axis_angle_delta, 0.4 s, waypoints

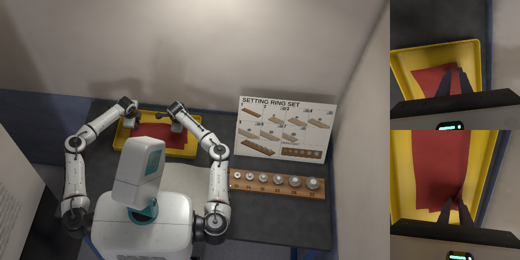R 659 -65 24, 27 -2 -96, 96 -7 27, 22. L 668 152 28, 25 -2 -97, 97 -8 25, 22. Base. Camera -445 -222 1739, 54 4 -84, 5 -100 -2

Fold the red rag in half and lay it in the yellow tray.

right position: 1.9 -0.2 -0.1; rotation: -0.09 -0.98 -0.18 2.7
left position: 0.0 0.0 0.0
